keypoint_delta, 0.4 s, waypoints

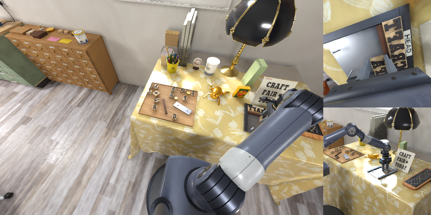R 675 712 395, 0 100 0, 38 0 92, 41. Base. Camera 751, 0 83 56, 100 0 0

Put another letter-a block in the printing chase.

R501501501503500505498500494 B500500500
